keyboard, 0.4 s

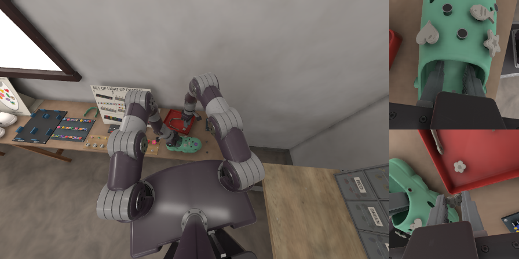R -54 791 480, -15 97 -17, 52 22 82, 23. L -105 846 354, 42 91 -3, -8 0 -100, 30. Base. Head -13 61. Camera 897, 0 87 48, 100 0 0

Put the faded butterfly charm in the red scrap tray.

R> a14 f23 w31 i6 e12 l7 x23
